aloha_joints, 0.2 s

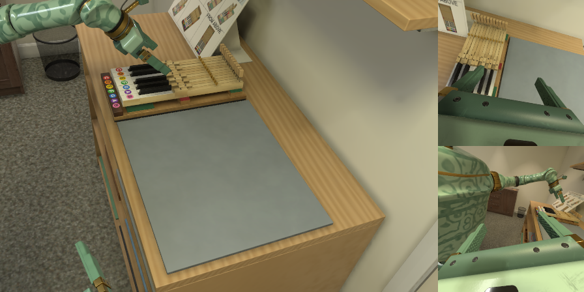R joints 58 36 -27 117 -73 87 -95, 395 -62 241, -41 91 -7, 83 41 38, 110. L joints 132 89 -97 101 -130 82 5, 564 556 221, 67 18 -72, 25 -97 0, 110. Torso joints 187. Base. Camera 548 -386 814, 16 71 -69, 99 -12 10
[2.309, 1.549, -1.701, 1.769, -2.261, 1.428, 0.089, 1.00, 1.005, 0.622, -0.476, 2.044, -1.270, 1.515, -1.663, 1.00, 0.187, 0.000, 0.000, 0.000]

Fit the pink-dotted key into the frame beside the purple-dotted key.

done
